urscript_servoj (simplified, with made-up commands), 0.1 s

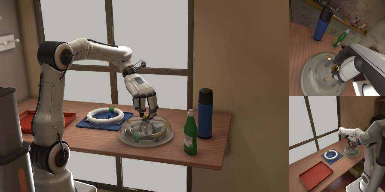R joints 4 8 99 -69 108 82, 515 -167 873, 0 0 -100, -43 -90 0, 32, tips 21 40 177, 34 93 178, 9 93 178, -14 57 94, -31 56 85. Torso joints 278. Base. Camera -749 -806 1433, 85 43 -31, 44 -90 -3
servoj([0.0760, 0.1390, 1.7205, -1.1983, 1.8769, 1.4340])
rq_move(196)
set_thumb([0.021, 0.040, 0.177])
set_index([0.034, 0.093, 0.178])
set_middle([0.009, 0.093, 0.178])
set_ring([-0.014, 0.057, 0.094])
set_little([-0.031, 0.056, 0.085])
set_torso([0.278])
set_base([0.000, 0.000, 0.0000])

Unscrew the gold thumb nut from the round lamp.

servoj([0.1051, 0.2715, 1.5572, -1.2538, 2.1636, 1.5070])
set_little([-0.030, 0.055, 0.084])
set_base([0.000, 0.000, 0.0001])
